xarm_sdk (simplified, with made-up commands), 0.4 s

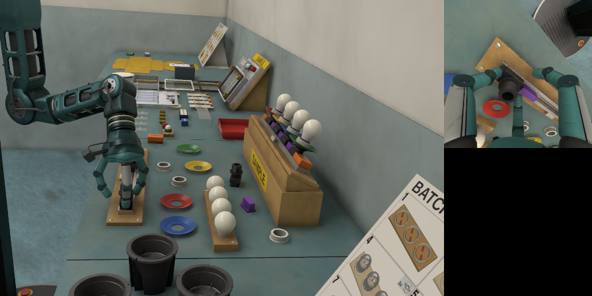R 356 -136 841, 0 0 -100, -37 93 -1, 61, tips 0 -41 153, 33 19 153, -32 19 152. Base. Camera 598 -1069 1318, -2 94 -34, 100 5 7
arm.set_servo_cartesian([356.3, -136.5, 841.3, -179.7, 0.1, -158.1])
arm.set_gripper_position(351)
arm.move_thumb(0.0, -40.9, 152.6)
arm.move_index(33.0, 19.0, 152.5)
arm.move_middle(-32.3, 18.7, 152.3)
base.move(0.0, 0.0, 0.0)

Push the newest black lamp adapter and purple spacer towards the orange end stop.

arm.set_servo_cartesian([341.9, -59.6, 839.6, -180.0, 0.1, -158.0])
arm.set_gripper_position(284)
arm.move_thumb(0.0, -36.0, 152.0)
arm.move_index(33.3, 19.2, 152.6)
arm.move_middle(-32.9, 18.5, 152.4)
